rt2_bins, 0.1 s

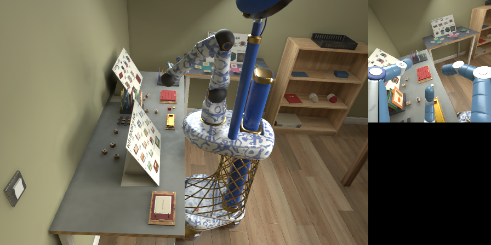R 306 -108 397, -1 -97 -26, -74 18 -65, 56, tips 0 -45 146, 27 16 134, -27 16 134. Base. Camera 67 1292 1060, 10 -80 -59, -98 -17 7

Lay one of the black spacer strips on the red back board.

0 129 120 118 133 116 120 175 128 131 125 126 127 128 130 127 128 128 128 128
